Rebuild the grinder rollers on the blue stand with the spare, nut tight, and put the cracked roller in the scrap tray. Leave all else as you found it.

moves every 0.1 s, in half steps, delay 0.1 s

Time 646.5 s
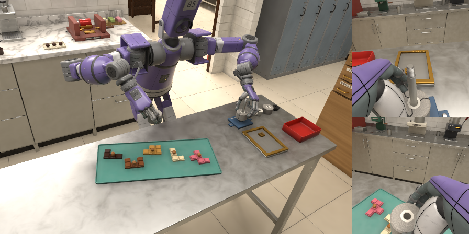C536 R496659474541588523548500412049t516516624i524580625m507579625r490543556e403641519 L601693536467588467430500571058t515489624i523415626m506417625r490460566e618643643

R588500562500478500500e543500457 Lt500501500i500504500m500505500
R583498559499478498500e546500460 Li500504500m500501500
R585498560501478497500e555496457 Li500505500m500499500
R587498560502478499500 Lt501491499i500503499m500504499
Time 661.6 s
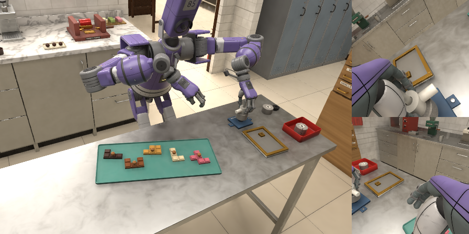C536 R532658502530588536576500435070t515504624i524589626m507589625r490540566e427640501 L600686536500600500449500586035t514478624i523428626m505429625r490457556e621636626

Lt501505500i501496500m501495500r500503506
Lt501501500i501499500m501499500r500502507
L500498500t501502500i501499500m501498500r500501505
L500482500t500503500i500497500m501497500r500500504
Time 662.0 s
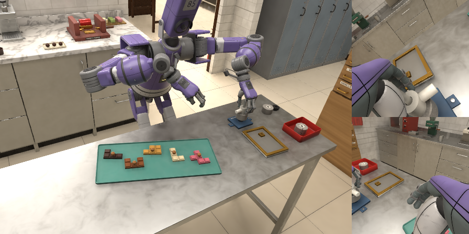C536 R532658502530588536576500435070t515504624i524589626m507589625r490540566e427640501 L600686536500600500449500586046t515484624i524423626m506423625r490460563e621636626

L500460500t500503500
L500432500m500498500
L500414500
L503412501
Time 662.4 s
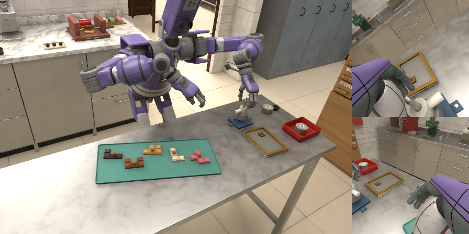C536 R532658502530588536576500435070t515504624i524589626m507589625r490540566e427640501 L600675536500600499449500586051t515487624i523420626m506420625r490460566e621633626

L508418506t500502500i500498500m500497500e494470502
L530448520t500508500i500492500m500492500e495488523
L551476534t500509500i500491500m500491500e496510546
L570502546e493524563
